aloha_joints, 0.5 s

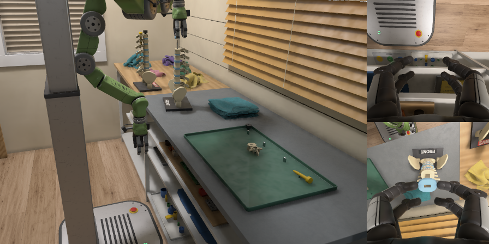R joints -54 63 19 28 123 139 102, 460 303 1107, 6 -2 -100, 21 98 -1, 33, tips 18 -25 131, 18 24 131, -18 20 130, -18 -21 130. L joints -4 -18 -12 85 162 65 76, 208 190 579, 0 0 -100, 0 100 0, 59, tips 18 38 146, 18 -38 147, -18 -38 147, -18 38 147. Torso joints 771. Base. Camera -92 -1198 1320, 33 86 -39, 94 -35 2
[-0.071, -0.310, -0.210, 1.491, 2.831, 1.139, 1.331, 0.47, 0.018, 0.038, 0.146, 0.018, -0.038, 0.147, -0.018, -0.038, 0.147, -0.018, 0.038, 0.147, -0.946, 1.100, 0.328, 0.482, 2.153, 2.418, 1.788, 0.26, 0.018, -0.025, 0.131, 0.018, 0.024, 0.131, -0.018, 0.020, 0.130, -0.018, -0.021, 0.130, 0.771, 0.000, 0.000, 0.000]

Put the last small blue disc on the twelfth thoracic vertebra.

[-0.071, -0.310, -0.210, 1.491, 2.831, 1.139, 1.331, 0.47, 0.018, 0.038, 0.146, 0.018, -0.038, 0.147, -0.018, -0.038, 0.147, -0.018, 0.038, 0.147, -0.945, 1.081, 0.307, 0.508, 2.174, 2.389, 1.810, 0.23, 0.018, -0.023, 0.131, 0.018, 0.022, 0.131, -0.018, 0.019, 0.130, -0.018, -0.021, 0.130, 0.771, 0.000, 0.000, 0.000]
